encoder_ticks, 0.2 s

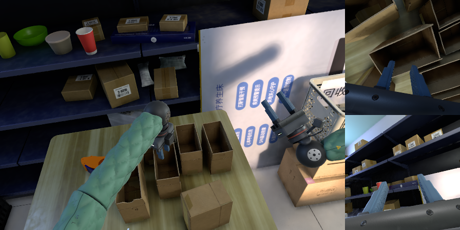R joints 98 8 -112 112 -39 -80 123, 690 298 420, 67 55 50, 64 -77 0, 62. L joints 110 91 -110 109 89 -89 -94, 591 678 221, 0 0 -100, 93 -36 0, 33. Torso joints 647. Camera 25 492 979, 70 17 -69, 15 -99 -9
3163,2139,778,3322,1603,1141,3449,62,3294,3089,795,3284,3059,1031,979,33,647

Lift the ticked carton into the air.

3163,2139,778,3323,1603,1140,3449,62,3281,3062,797,3293,3065,1047,1122,33,647
